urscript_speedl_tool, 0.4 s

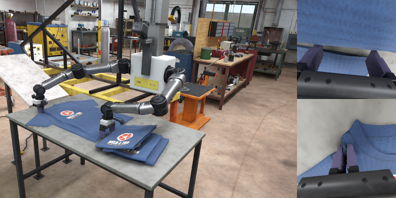R -785 747 1714, 0 100 -1, 48 1 88, 7. L -217 729 1393, 0 100 0, -43 0 -90, 94. Base. Camera 762, 2 32 95, 100 -7 0

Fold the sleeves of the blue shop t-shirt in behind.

speedl(in_tool([0.000, 0.000, 0.000, 0.00, 0.00, 0.00]), a=5) # right
rq_move(234) # right
speedl(in_tool([-0.005, 0.001, -0.003, 0.00, 0.00, 0.00]), a=5) # left
rq_move(0) # left
set_base([0.000, 0.000, 0.000])
